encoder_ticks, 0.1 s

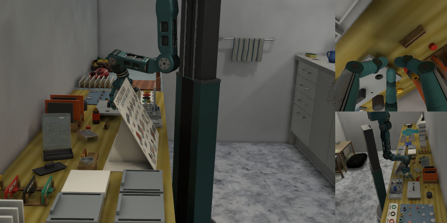R joints 50 -12 109 -19 -112 -47, 227 -187 87, 28 -8 -96, 95 -11 29, 15, tips 0 -16 152, 14 8 152, -13 8 153. Torso joints 837. Base. Camera 936 1643 620, -46 -84 -27, -88 47 3
2615,1916,3287,1836,775,1518,15,0,-16,152,14,8,152,-13,8,153,837,0,0,2048

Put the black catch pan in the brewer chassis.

2520,1901,3285,1957,775,1760,16,0,-17,152,14,7,152,-15,8,152,837,0,0,2048
